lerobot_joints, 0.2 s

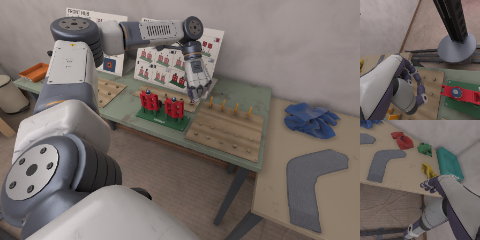R joints 62 101 -41 120 -89 71 -156, 425 -440 254, 0 0 -100, 100 0 0, 96, tips 15 -12 123, 21 106 124, 4 106 125, -13 107 122, -28 104 102. L joints 107 67 -113 82 133 -93 -105, 470 393 131, 1 0 -100, 45 89 0, 2, tips 18 -34 106, 18 -58 108, 6 -44 64, -10 -41 57, -22 -41 52. Torso joints 678. Base. Head 47 46. Camera 104 59 535, 47 51 -72, 74 -68 0
{"right_j1.pos": 61.8, "right_j2.pos": 100.9, "right_j3.pos": -41.2, "right_j4.pos": 120.3, "right_j5.pos": -89.3, "right_j6.pos": 71.2, "right_j7.pos": -155.8, "right_grip.pos": 100, "right_thumb_x.pos": 15.0, "right_thumb_y.pos": -12.0, "right_thumb_z.pos": 123.1, "right_index_x.pos": 21.1, "right_index_y.pos": 105.6, "right_index_z.pos": 124.2, "right_middle_x.pos": 4.0, "right_middle_y.pos": 106.3, "right_middle_z.pos": 125.3, "right_ring_x.pos": -12.5, "right_ring_y.pos": 106.7, "right_ring_z.pos": 121.6, "right_little_x.pos": -28.1, "right_little_y.pos": 104.4, "right_little_z.pos": 102.2, "left_j1.pos": 107.4, "left_j2.pos": 67.1, "left_j3.pos": -113.5, "left_j4.pos": 81.9, "left_j5.pos": 133.4, "left_j6.pos": -92.8, "left_j7.pos": -104.9, "left_grip.pos": 2, "left_thumb_x.pos": 18.1, "left_thumb_y.pos": -34.0, "left_thumb_z.pos": 105.8, "left_index_x.pos": 18.3, "left_index_y.pos": -58.1, "left_index_z.pos": 107.9, "left_middle_x.pos": 6.5, "left_middle_y.pos": -44.2, "left_middle_z.pos": 64.1, "left_ring_x.pos": -10.3, "left_ring_y.pos": -41.3, "left_ring_z.pos": 57.4, "left_little_x.pos": -21.7, "left_little_y.pos": -41.1, "left_little_z.pos": 52.0, "t1.pos": 677.7, "forward.pos": 0.0, "left.pos": 0.0, "turn_left.pos": 0.0, "pan.pos": 47.4, "tilt.pos": 45.8}

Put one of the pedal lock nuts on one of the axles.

{"right_j1.pos": 61.8, "right_j2.pos": 100.8, "right_j3.pos": -41.1, "right_j4.pos": 120.3, "right_j5.pos": -89.4, "right_j6.pos": 71.4, "right_j7.pos": -155.8, "right_grip.pos": 100, "right_thumb_x.pos": 14.9, "right_thumb_y.pos": -12.0, "right_thumb_z.pos": 123.1, "right_index_x.pos": 21.1, "right_index_y.pos": 105.6, "right_index_z.pos": 124.3, "right_middle_x.pos": 3.9, "right_middle_y.pos": 106.3, "right_middle_z.pos": 125.3, "right_ring_x.pos": -12.6, "right_ring_y.pos": 106.7, "right_ring_z.pos": 121.6, "right_little_x.pos": -28.2, "right_little_y.pos": 104.3, "right_little_z.pos": 102.2, "left_j1.pos": 108.8, "left_j2.pos": 71.3, "left_j3.pos": -112.2, "left_j4.pos": 80.4, "left_j5.pos": 131.5, "left_j6.pos": -98.5, "left_j7.pos": -107.3, "left_grip.pos": 0, "left_thumb_x.pos": 18.3, "left_thumb_y.pos": -36.4, "left_thumb_z.pos": 104.2, "left_index_x.pos": 19.4, "left_index_y.pos": -54.0, "left_index_z.pos": 105.6, "left_middle_x.pos": 6.5, "left_middle_y.pos": -44.3, "left_middle_z.pos": 64.1, "left_ring_x.pos": -10.5, "left_ring_y.pos": -41.5, "left_ring_z.pos": 57.3, "left_little_x.pos": -21.1, "left_little_y.pos": -40.3, "left_little_z.pos": 52.4, "t1.pos": 677.6, "forward.pos": -0.1, "left.pos": 0.0, "turn_left.pos": 0.0, "pan.pos": 47.4, "tilt.pos": 45.8}
